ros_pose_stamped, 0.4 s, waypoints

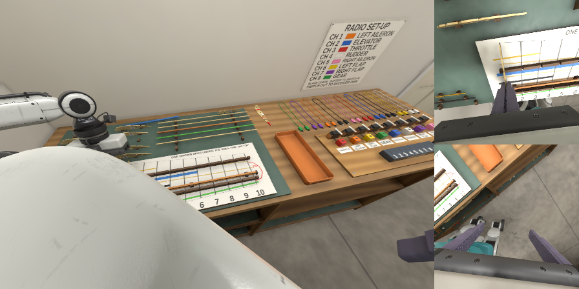R 297 -225 269, 0 0 -100, 0 -100 0, 128. L 134 424 66, -24 -25 -94, 72 -69 0, 3. Base. Head 34 49. Camera 135 44 505, 55 37 -75, 56 -83 0
right_pose: {position: {x: 0.2967, y: -0.2251, z: 0.2687}, orientation: {x: -1.000, y: 0.000, z: 0.001, w: 0.000}}
right_gripper: {position: 0.1280}
left_pose: {position: {x: 0.1340, y: 0.4243, z: 0.0663}, orientation: {x: 0.905, y: 0.387, z: -0.161, w: 0.068}}
left_gripper: {position: 0.0026}
base: {forward: 0.0000, left: 0.0000, turn_left: 0.000}
head: {pan: 0.598, tilt: 0.849}

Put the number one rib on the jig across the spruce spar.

right_pose: {position: {x: 0.2966, y: -0.2252, z: 0.2687}, orientation: {x: -1.000, y: 0.000, z: 0.000, w: 0.001}}
left_pose: {position: {x: 0.1342, y: 0.4256, z: 0.0645}, orientation: {x: 0.906, y: 0.387, z: -0.160, w: 0.068}}
left_gripper: {position: 0.0000}
base: {forward: 0.0000, left: -0.0001, turn_left: 0.000}
